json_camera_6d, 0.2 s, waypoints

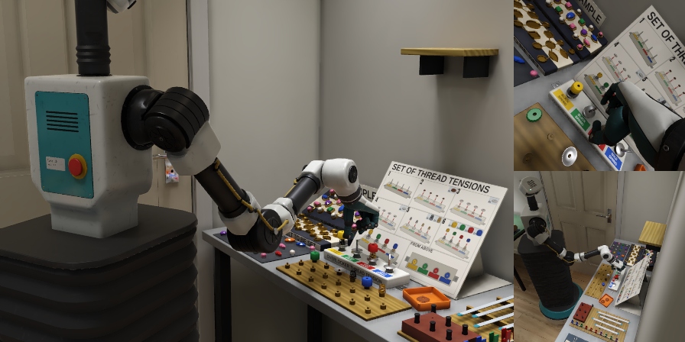R 265 179 1727, 1 98 21, 65 -16 74, 21, tips 16 21 106, 17 72 107, 7 44 74, -10 40 65, -22 39 59. Base. Camera 617, -1 -98 -20
{"arm": {"position": [0.265, 0.179, 1.727], "rotation": [-0.757, -0.130, 0.640, 0.654, -0.164, 0.739], "gripper": 0.021, "thumb": [0.016, 0.021, 0.106], "index": [0.017, 0.072, 0.107], "middle": [0.007, 0.044, 0.074], "ring": [-0.010, 0.040, 0.065], "little": [-0.022, 0.039, 0.059]}, "base": [0.000, 0.000, 0.000]}

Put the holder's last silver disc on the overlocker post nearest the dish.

{"arm": {"position": [0.243, 0.187, 1.698], "rotation": [-0.816, -0.116, 0.566, 0.578, -0.174, 0.797], "gripper": 0.021, "thumb": [0.016, 0.021, 0.106], "index": [0.017, 0.072, 0.107], "middle": [0.007, 0.044, 0.072], "ring": [-0.010, 0.040, 0.066], "little": [-0.022, 0.039, 0.059]}, "base": [0.000, 0.000, 0.000]}
